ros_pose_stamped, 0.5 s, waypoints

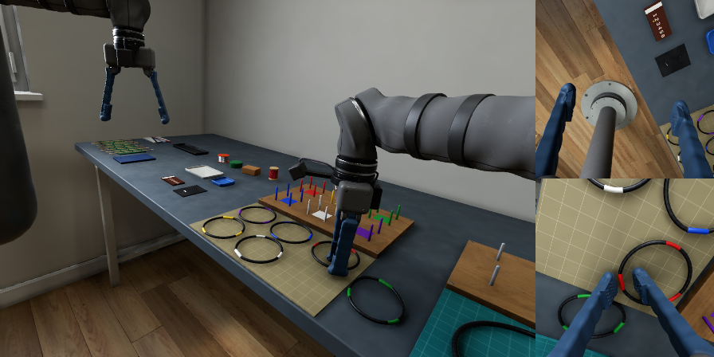R 489 -205 17, 0 0 -100, 93 36 0, 22. L 480 338 210, 1 0 -100, 64 -77 1, 124. Camera 58 -290 301, 83 47 -31, 51 -86 8
right_pose: {position: {x: 0.4886, y: -0.2053, z: 0.0171}, orientation: {x: -0.566, y: -0.825, z: 0.000, w: 0.000}}
right_gripper: {position: 0.0219}
left_pose: {position: {x: 0.4795, y: 0.3377, z: 0.2101}, orientation: {x: 0.940, y: 0.340, z: 0.003, w: 0.002}}
left_gripper: {position: 0.1240}

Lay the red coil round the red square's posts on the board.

right_pose: {position: {x: 0.4890, y: -0.2052, z: 0.0101}, orientation: {x: -0.566, y: -0.825, z: 0.000, w: 0.001}}
right_gripper: {position: 0.0000}
left_pose: {position: {x: 0.4800, y: 0.3378, z: 0.2099}, orientation: {x: 0.940, y: 0.340, z: 0.002, w: 0.002}}
